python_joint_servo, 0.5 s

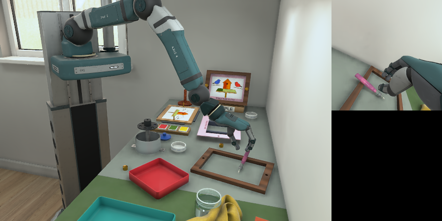R joints -30 68 83 -23 9, 649 366 79, 17 21 -96, 90 37 24, 21, tips 15 29 124, 24 65 126, 7 65 125. Torso joints 771. Base. Camera 1197 -312 507, -79 51 -34, 54 84 0
arm.servo_j([-0.527, 1.193, 1.454, -0.400, 0.160])
arm.gripper.move(0.021)
arm.move_thumb(0.015, 0.029, 0.124)
arm.move_index(0.024, 0.065, 0.126)
arm.move_middle(0.007, 0.065, 0.125)
torso.move(0.771)
base.move(0.000, 0.000, 0.000)

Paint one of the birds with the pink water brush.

arm.servo_j([-0.557, 1.221, 1.458, -0.496, 0.215])
arm.move_thumb(0.015, 0.029, 0.125)
arm.move_middle(0.007, 0.064, 0.125)
